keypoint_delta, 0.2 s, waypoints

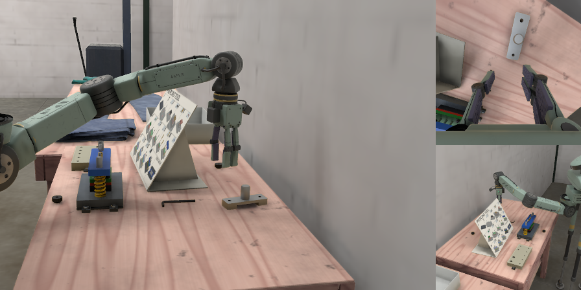R 25 357 1247, -1 100 -1, 59 0 -81, 54. Base. Camera 497, 1 25 97, 100 -4 0

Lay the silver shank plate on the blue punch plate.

R540540511513500507495500496 B500500500
